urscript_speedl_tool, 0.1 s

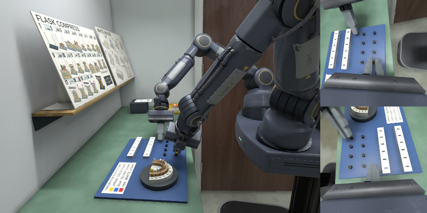R -16 345 724, -8 81 -58, -99 0 13, 0. L 47 332 596, -16 83 54, 94 29 -17, 7. Camera 368, -1 27 96, 100 5 0

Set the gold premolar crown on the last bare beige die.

speedl(in_tool([0.000, 0.001, 0.000, 0.00, 0.00, 0.00]), a=5) # right
rq_move(254) # right
speedl(in_tool([-0.001, -0.024, 0.003, -0.59, 0.03, -0.32]), a=5) # left
rq_move(254) # left
